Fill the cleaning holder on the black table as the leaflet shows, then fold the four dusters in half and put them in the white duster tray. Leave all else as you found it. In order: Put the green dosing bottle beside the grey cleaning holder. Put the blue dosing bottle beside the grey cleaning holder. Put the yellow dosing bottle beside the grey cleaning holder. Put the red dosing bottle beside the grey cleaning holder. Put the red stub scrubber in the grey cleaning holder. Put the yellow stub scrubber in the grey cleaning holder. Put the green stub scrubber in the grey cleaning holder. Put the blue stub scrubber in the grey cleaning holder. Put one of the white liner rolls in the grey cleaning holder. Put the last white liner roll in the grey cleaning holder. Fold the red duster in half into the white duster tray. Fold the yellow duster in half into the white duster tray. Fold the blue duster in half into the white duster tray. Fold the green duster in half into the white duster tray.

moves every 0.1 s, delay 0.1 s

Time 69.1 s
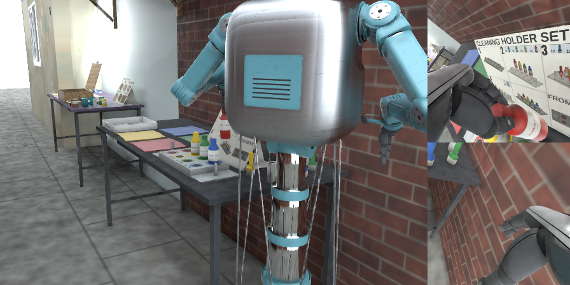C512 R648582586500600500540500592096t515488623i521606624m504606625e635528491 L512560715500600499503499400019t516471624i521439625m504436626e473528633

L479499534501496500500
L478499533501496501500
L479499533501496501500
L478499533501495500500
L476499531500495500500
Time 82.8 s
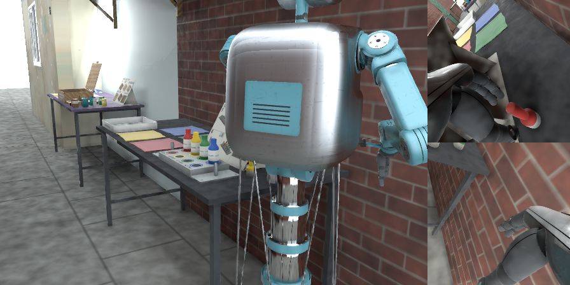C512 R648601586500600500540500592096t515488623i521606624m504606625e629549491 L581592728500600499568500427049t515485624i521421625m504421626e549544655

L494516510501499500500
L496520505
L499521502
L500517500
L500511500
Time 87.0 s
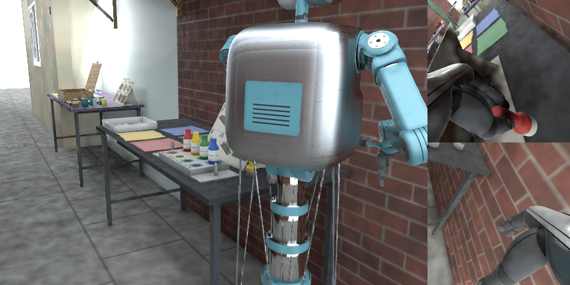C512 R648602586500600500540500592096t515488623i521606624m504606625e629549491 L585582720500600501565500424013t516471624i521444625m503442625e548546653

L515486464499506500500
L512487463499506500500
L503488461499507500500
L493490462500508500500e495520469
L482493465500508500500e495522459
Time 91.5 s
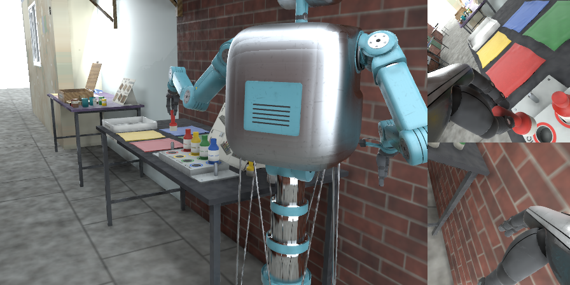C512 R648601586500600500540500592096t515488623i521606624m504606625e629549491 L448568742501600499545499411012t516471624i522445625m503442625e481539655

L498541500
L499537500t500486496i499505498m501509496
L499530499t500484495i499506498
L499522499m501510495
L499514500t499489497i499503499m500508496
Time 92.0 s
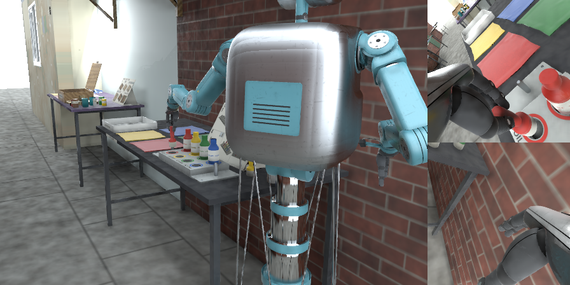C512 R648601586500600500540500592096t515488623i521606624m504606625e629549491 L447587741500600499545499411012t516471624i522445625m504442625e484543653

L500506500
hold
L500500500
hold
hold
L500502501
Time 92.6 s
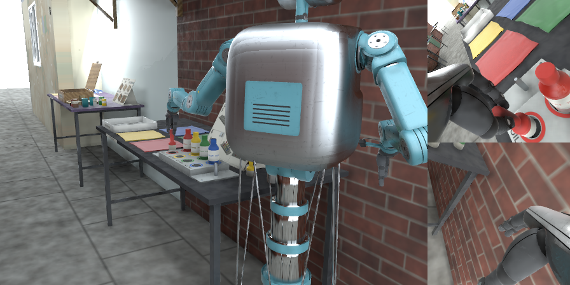C512 R648602586500600500540500592096t515488623i521606624m504606625e629549491 L447590741500600500545500411013t515471624i521444625m503442625e484544653

L500504501
L500505501
L500505501
L500505501
L500505501
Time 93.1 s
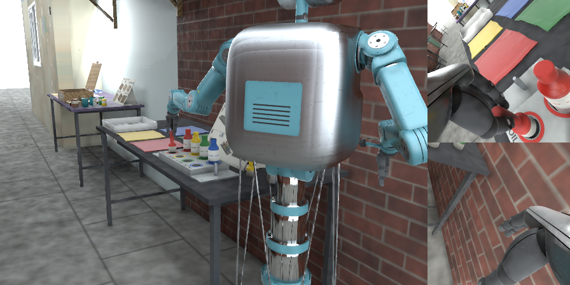C512 R648602586500600500540500592096t515488623i521606624m504606625e629549491 L447592742500600500546499411013t515471624i521444625m503442625e484543653

L500506500
L500506500
L500506500
L500506500
L500505500
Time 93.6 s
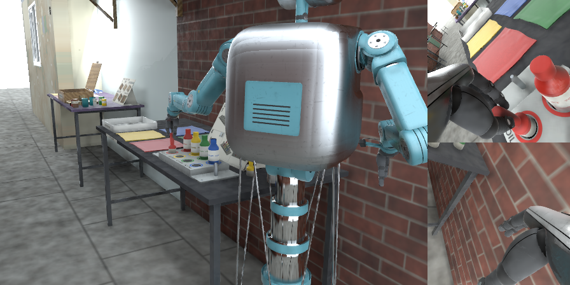C512 R648602586500600500540500592096t515488623i521606624m504606625e629549491 L447595742500600500546500411013t515471624i521444625m503442625e485543654

L500505500
L500506499
L500506500
L500505500
L500505500
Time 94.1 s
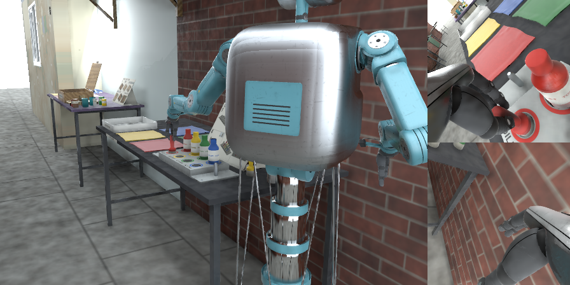C512 R648602586500600500540500592096t515488623i521606624m504606625e629549491 L447599742500600500545499411013t516471624i521444625m503442625e485543654

L500505500
L500503500
L500502500
L500503500
L500502500t498489497
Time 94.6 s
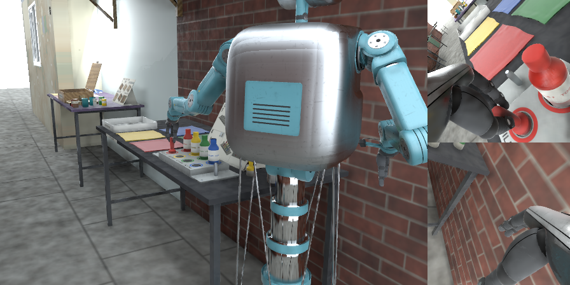C512 R648602586500600500540500592096t515488623i521606624m504606625e629549491 L447601742500600500545500411013t516471624i521444625m503442625e485543654

L500502500
L500502500
L500503500
L500504500t498488497i500504499
L500500500t499486496i500505498m502509496
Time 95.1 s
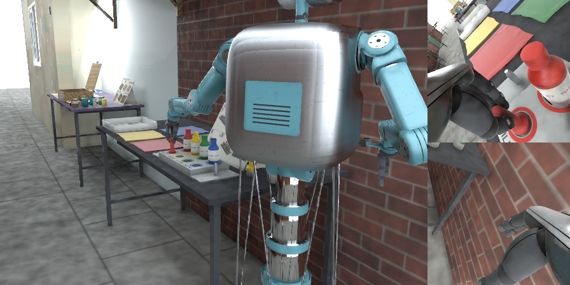C512 R648602585500600500540500592096t515488623i521606624m504606625e629549491 L446602742500600500546500411013t515471624i521445625m503442625e485542655

Lt499485496i500506498
Li499505498
hold
hold
hold
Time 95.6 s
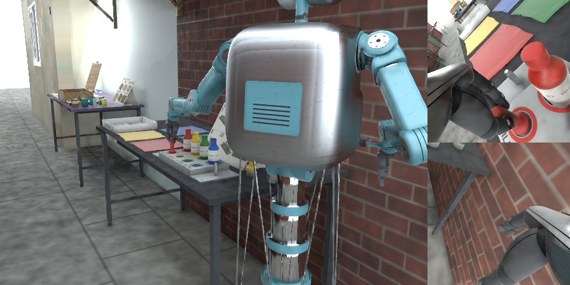C512 R648602586500600500540500592096t515488623i521606624m504606625e629549491 L446601742500600500546500411013t515471624i521445625m505442625e485543655

Lt499489497i500503499m500507497
Lt500497499i500501499m500502499
Lt500501500i500499500m500499500
Lt500501500i500499500m500499500
Lt500502500i500498500m500498500
Lt500502500i500497500m500498500
Lt500506500i500491500m500492500
Lt500510500i500484501m500487500
Lt500512500i500482501m500485500
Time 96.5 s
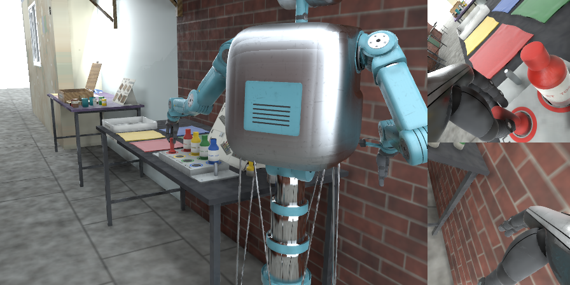C512 R648602586500600500540500592096t515488623i521606624m504606625e629549491 L447602742500600500545500411025t515477624i521438625m504435625e485543655

Lt500507500
Lt501502500
hold
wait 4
R500499500 L501499500
R500494500e498496500 L501495500e499495499
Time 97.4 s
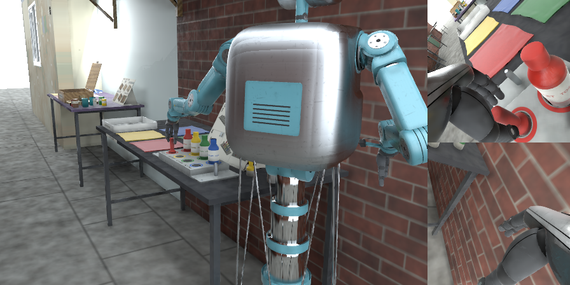C512 R648602586500600500540500592096t515488623i521606624m504606625e629549491 L447602742500600500545500411047t515485624i521422626m504422625e485543655

R500487500e496489500 L500487500e497485498
R500480500e496483500 L499478500e496478498
R500475500e498481500 L500475499e496477497
R500474500e498481500 L500475500e496478497
R500479500e498482500 L500479500e497478499
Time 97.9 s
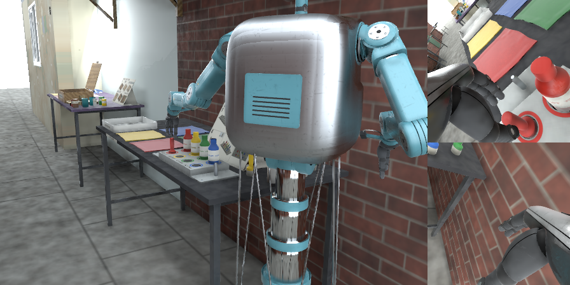C512 R648593586500600500540500592096t515488623i521606624m504606625e628542491 L447593742500600500546500411047t515485624i521422626m504422625e484535654

R500482500e498482500 L500481500e498478499
R500481500e498482501 L500481500e498478499
R500483500e497482501 L500484500e499478500
R500491500e497486501 L500491500e499481501
Re498493501 Le499491501
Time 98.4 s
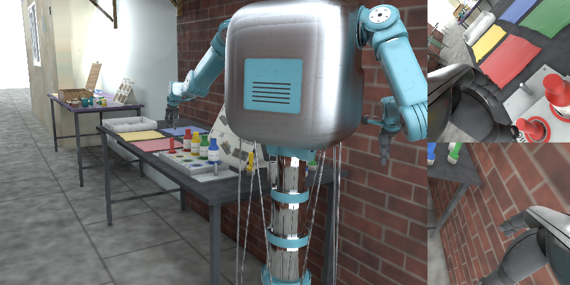C512 R648582585500600500540500592096t515488623i521606624m504606625e627533492 L447582742500600500546500411047t515485624i521422626m504422625e482523653

hold
L500500500
hold
R500499500
L502500498
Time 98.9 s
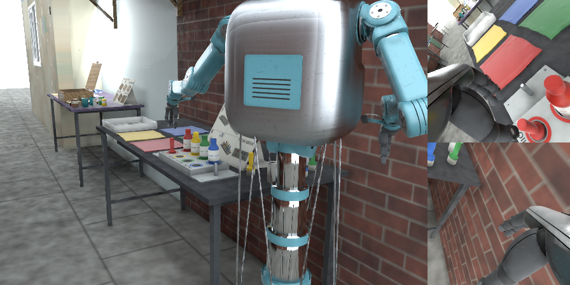C512 R648582585500600500540500592096t515488623i521606624m504606625e626531492 L447582742500600500546500411047t515485624i521422626m504422625e482520654

L504499493
L508499486
L512499479500501500500
L516499472
L519498466500501500500
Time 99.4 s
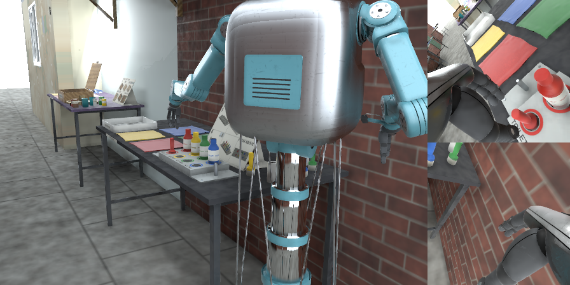C512 R648582586500600500540500592096t515488623i521606624m504606625e626531492 L451581735500600500545500411047t515484624i521422626m504422625e482527646

L521498462500501500500
L522498462
L522499462500501500500
L522499462
L521498463499501499500
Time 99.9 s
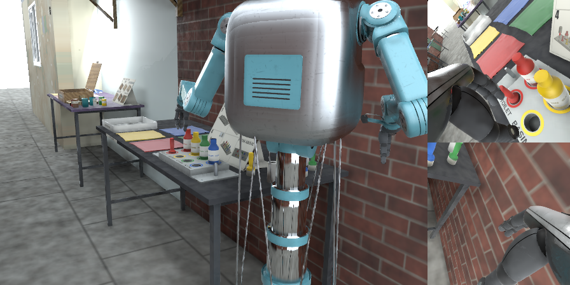C512 R648582586500600500540500592096t515488623i521606624m504606625e626531492 L463580714499600501543501410047t515484624i521422626m504422625e484539623

L521498463499502499500
L523499463
L524499463e505501462
L526499466500501500500e491493462
L528500468500502500500e481487465
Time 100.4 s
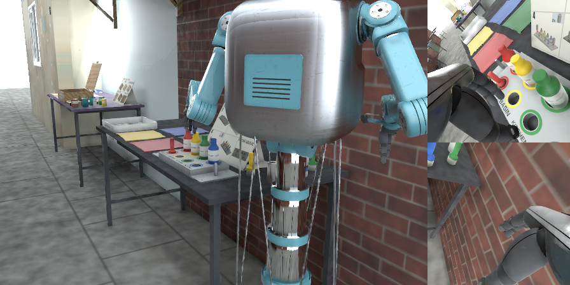C512 R648581586500600500540500592096t515488623i521606624m504606625e626531492 L475579694500600501542501409047t515484624i521422626m504422625e488543602

R500500500 L532501471499503499500e478485472
L535501475499504499500e483487479
L538501479500506500500e488490487
L540502483500506500500e498496491
L541502486499506499500e500499497
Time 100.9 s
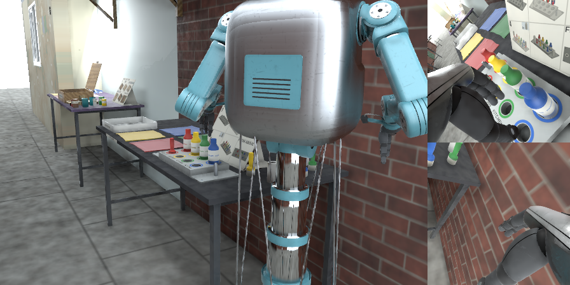C512 R648582586500600500540500592096t515488623i521606624m504606625e627531492 L494579680499600501535501406047t515484624i521422626m504422625e480536588

L542503487499506499500e501501501
L541503488500506500500e505503502
L542502488500506500500e505504504
L542503489499506499500e506505507
L542505491500506499500e513508507
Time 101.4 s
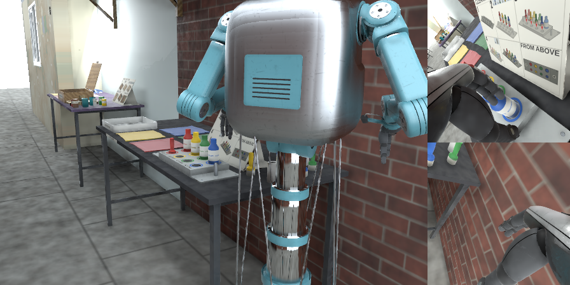C512 R648582585500600500540500592096t515488623i521606624m504606625e627531492 L517580673500600501524501403047t515484624i521422626m504422625e482537587

L542508496500506500500e516511510
L542510500500506500500e514511519
L536513503499506500500e511508520
L528516504500505499500e511506514
L518516502500503499500e509504507
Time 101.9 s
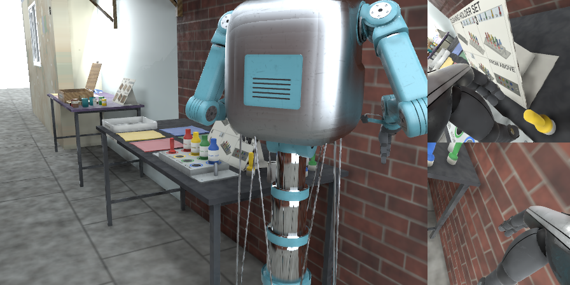C512 R648581586500600500540500592096t515488623i521606624m504606625e627531492 L538586673499600500514500401047t515484624i521422626m504422625e489542595

L508514500
L502509500
hold
hold
hold
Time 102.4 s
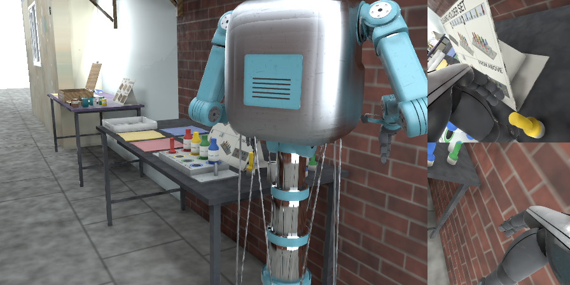C512 R648582586500600500540500592096t515488623i521606624m504606625e626531492 L541591673500600500512500401047t515484624i521422626m504422625e492543596

L500502501
L500505501
L500509501
L500513500
L500515501
L500515501
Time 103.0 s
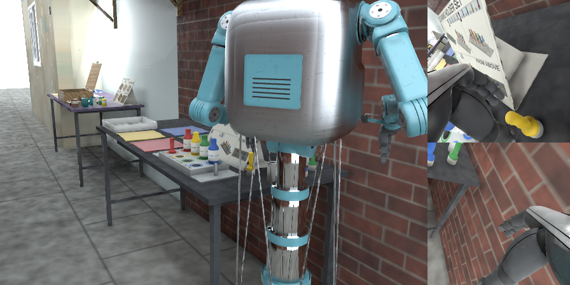C512 R648582586500600500540500592096t515488623i521606624m504606625e627531492 L541595673500600500512500401047t515484624i521422626m504422625e492543596

L500514501
L500513501
L500511500
L500507500
L500503500
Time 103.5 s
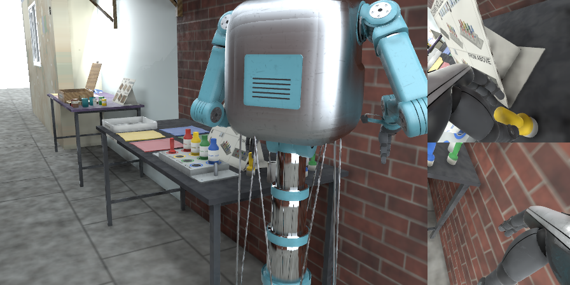C512 R648582586500600500540500592096t515488623i521606624m504606625e627531492 L541602674500600500512500401047t515484624i521422626m504422625e493544596

hold
hold
Lt500496500i500504500m500503500
Lt500493500i500506500m500505500
Li500506500m500505500
Lt500495500i500506500m500505500
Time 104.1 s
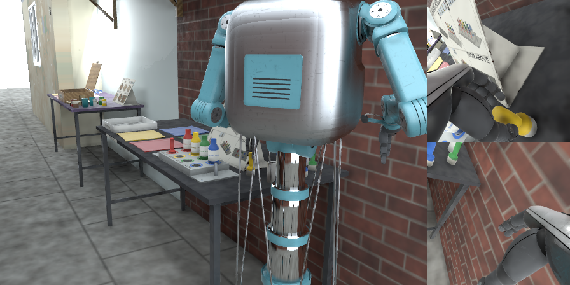C512 R648582586500600500540500592096t515488623i521606624m504606625e627531492 L541603674500600500512500401041t515481624i521426626m504425625e494544596

Lt500496500i500506500m500505500
Lt500496500i500507500m500505500
Lt500496500i500507500m500505500
Lt500496500i500507500m500505500
Lt499495500i500507500m500505500
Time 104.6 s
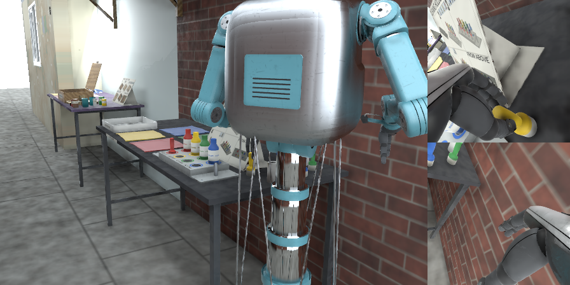C512 R648582586500600500540500592096t515488623i521606624m504606625e627531492 L541603674500600500512500401026t516475625i521435626m504433625e494544596

Lt499495500i500507500m500505500
Lt500495500i500507500m500505500
Lt500500499i500504500m500506500
Lt501495498i500504498m500501499
Lt501488497i499507497m500502498
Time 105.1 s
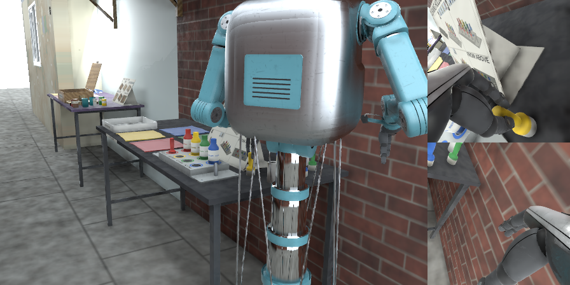C512 R648582586500600500540500592096t515488623i521606624m504606625e627531492 L541603674500600500512500401015t515471625i521444627m504439626e494544596

Lt502481495i499509496m500503498
hold
Li499509496m500507497
Lt500487496m501508497
Li499508497
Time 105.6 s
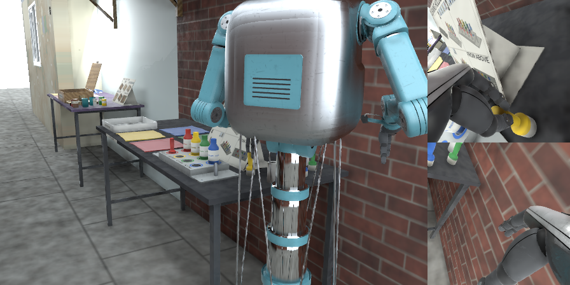C512 R648582586500600500540500592096t515488623i521606624m504606625e627531492 L541603674500600500512500401009t516467624i521447625m504438626e494544596

Lt499491497i500501500m501509496
Lt501493498i500504499m500502500
Lt501492497i500506498
Lt500502502i501500502m499500503
Lt500501502m499502502
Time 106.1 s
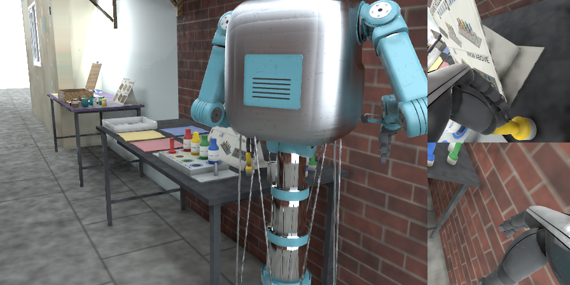C512 R648582586500600500540500592096t515488623i521606624m504606625e627531492 L541603674500600500512500401000t515460622i521451624m505445623e494544596

Lt500500502m500503501
Lt500497501m500504500
Lt500503500i499493500m500496500
Lt500509500i500488500m500489500
Lt500514500i500482500m500483500
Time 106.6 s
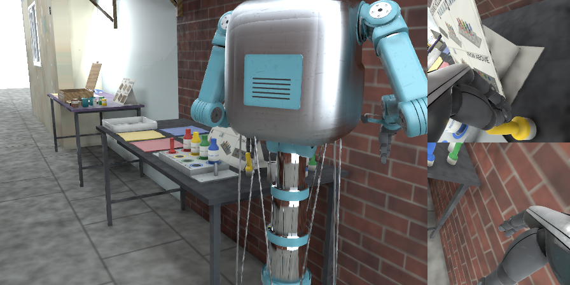C512 R648582586500600500540500592096t515488623i521606624m504606625e627531492 L541603674500600500512500401000t515461625i521449626m504448625e494544596

Lt500517500i500481500m500482500
Lt500516500i500483500m500484500
Lm500490500
hold
hold
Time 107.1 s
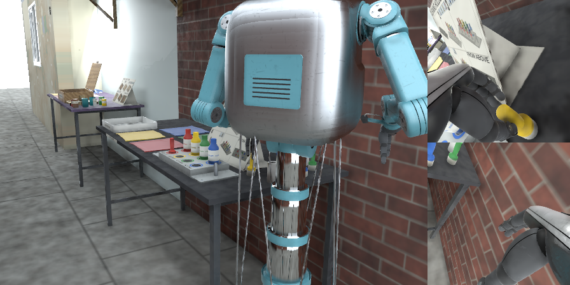C512 R648582586500600500540500592096t515488623i521606624m504606625e627531492 L541603674500600500512500401043t515482625i521424626m504423625e494544596

hold
hold
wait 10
L499500499
L498501497e494498503
L498501496e493498502
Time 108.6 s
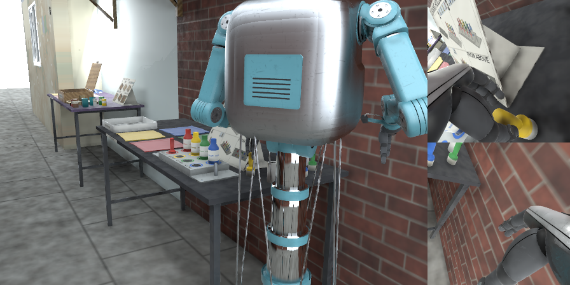C512 R648582586500600500540500592096t515488623i521606624m504606625e627531492 L541603673500600500512500401047t515484625i521422626m504422625e493544596

L498501497e496499500
L499501498
hold
hold
Lt500495500i500504500m500503500
Lt500493500i500506500m500505500
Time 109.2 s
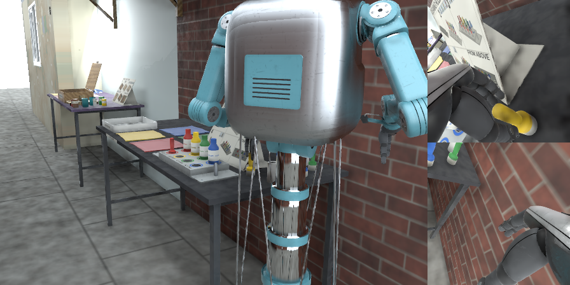C512 R648582586500600500540500592096t515488623i521606624m504606625e627531492 L540603672500600500512500401047t515484625i521422626m504422625e491543596

Lm500505500
Lt500495500i500506500m500505500
Lt500496500i500506500m500505500
Lt500496500i500507500m500505500
Lt500495500i500507500m500505500
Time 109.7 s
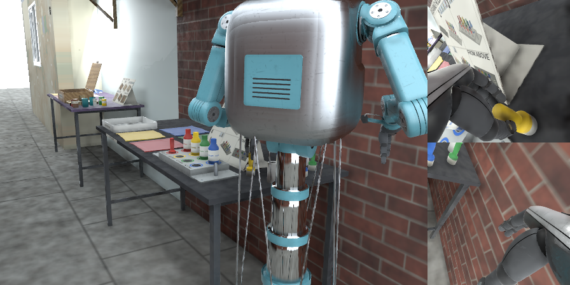C512 R648582586500600500540500592096t515488623i521606624m504606625e627531492 L540603672500600500512500401031t515476625i521430626m504429625e491543596

Lt500495500i500507500m500505500
Lt500495500i500507500m500505500
Lt500495500i500507500m500505500
Lt500500499i500502500m500505500
Lt500500499i500501499m500505500
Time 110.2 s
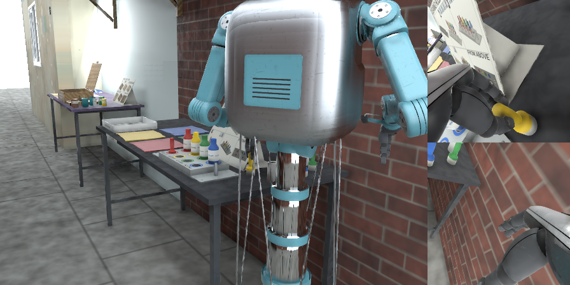C512 R648582586500600500540500592096t515488623i521606624m504606625e627531492 L540603672500600500512500401018t515471625i522439626m504437625e491543596

Lm500505500
Li499503499m500501500
Lt501494499i499506499m500500499
Lt501490498i499508498m500501499
Li500506498m500502499
